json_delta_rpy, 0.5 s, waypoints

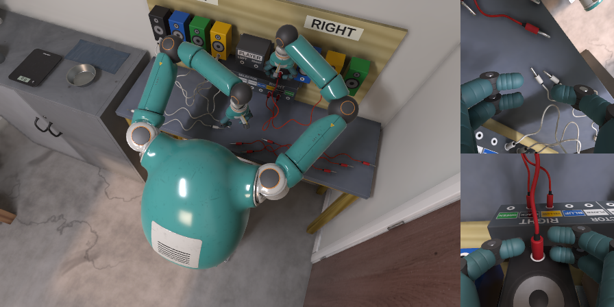R 528 -125 1105, 18 0 -98, -2 100 0, 23, tips 0 -21 129, 12 18 130, -12 20 130. L 318 -15 1010, 13 14 -98, -71 71 0, 27, tips 0 22 130, 12 -21 130, -12 -21 130. Base. Camera -293 -224 1978, 43 16 -89, 36 -93 1

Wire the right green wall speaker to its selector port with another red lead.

{"right": {"position": {"x": -22.1, "y": -28.0, "z": 28.1}, "rotation": {"roll": -0.1, "pitch": -0.5, "yaw": 0.5}, "grip": 0.22, "thumb": {"thumb_x": 0.0, "thumb_y": -1.7, "thumb_z": 0.2}, "index": {"index_x": 0.0, "index_y": 3.8, "index_z": 0.5}, "middle": {"middle_x": 0.0, "middle_y": 1.2, "middle_z": 1.1}}, "left": {"position": {"x": -2.2, "y": -8.5, "z": -1.2}, "rotation": {"roll": 0.0, "pitch": 0.0, "yaw": 2.0}, "thumb": {"thumb_x": 0.0, "thumb_y": -0.1, "thumb_z": 0.0}, "index": {"index_x": 0.0, "index_y": 0.0, "index_z": -0.1}, "middle": {"middle_x": 0.0, "middle_y": -0.1, "middle_z": -0.1}}}
